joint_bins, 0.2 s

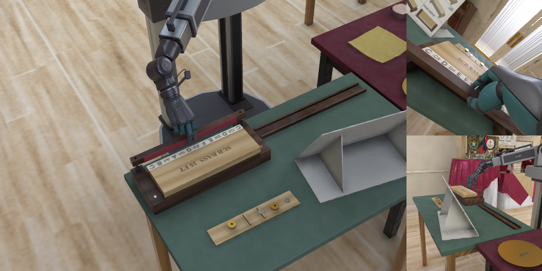R joints 51 74 59 41 -54 -70, 504 -383 111, 8 2 -100, 100 2 8, 20, tips 14 38 122, 22 73 124, 2 73 126, -9 31 78, -18 32 70. Torso joints 696. Base. Camera 1643 -859 1334, -64 30 -71, 48 87 -7

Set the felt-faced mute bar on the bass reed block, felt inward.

128 126 129 129 129 127 14 128 128 128 128 128 128 128 128 128 128 128 128 128 128 128 128 128 128 128
